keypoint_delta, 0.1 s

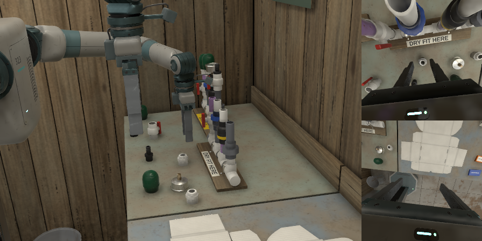R -110 286 792, 0 100 0, 11 0 -99, 128. L -10 569 1350, 0 100 0, 14 0 -99, 55. Base. Camera 682, -2 36 93, 100 6 0

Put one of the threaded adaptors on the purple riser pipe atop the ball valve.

R500500500500500500500500500 L477547496499500498499500498 B500500500
